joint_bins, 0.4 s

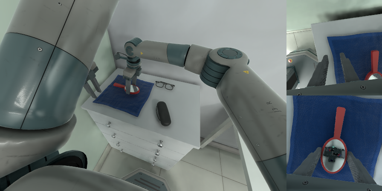R joints 95 -15 -95 67 -83 77 -7, 563 270 897, 1 16 -99, 100 -3 0, 73. L joints 134 -14 129 134 75 46 -10, 422 411 934, 9 -1 -100, 100 0 9, 33. Torso joints 627. Base. Camera 131 29 1352, 64 23 -73, 34 -94 0

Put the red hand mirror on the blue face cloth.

126 129 126 129 126 126 128 131 128 128 128 128 128 128 128 66 128 128 128 128
